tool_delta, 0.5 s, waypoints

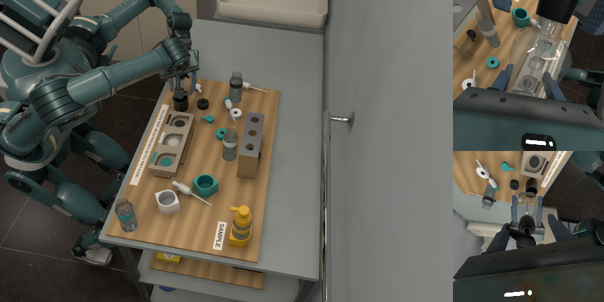R -118 715 880, -4 79 61, -95 16 -28, 76. L -116 808 921, 5 75 -66, -100 0 -8, 61. Base. Camera 1004, 3 78 63, 100 -3 0

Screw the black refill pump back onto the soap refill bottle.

R504502444499501498494 L500500500500500500490 B500500500
